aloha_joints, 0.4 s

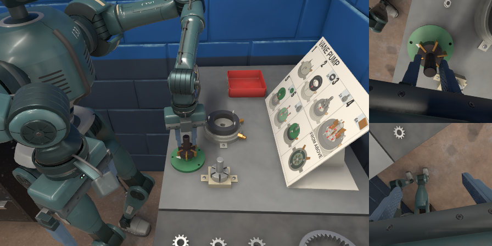R joints -25 128 31 116 -59 76 -139, 385 -287 245, 0 0 -100, 0 -100 0, 110. L joints 102 24 -114 105 96 -68 15, 413 63 82, 0 -1 -100, 89 46 0, 34. Torso joints 428. Base. Camera 639 -440 636, -31 69 -66, 93 37 -6
[1.785, 0.411, -1.992, 1.839, 1.682, -1.190, 0.268, 0.30, -0.444, 2.240, 0.544, 2.024, -1.025, 1.322, -2.431, 1.00, 0.428, 0.000, 0.000, 0.000]

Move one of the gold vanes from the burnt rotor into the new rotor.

[1.825, 0.422, -1.969, 1.850, 1.726, -1.222, 0.274, 0.30, -0.444, 2.240, 0.544, 2.025, -1.025, 1.321, -2.430, 1.00, 0.428, 0.000, 0.000, 0.000]
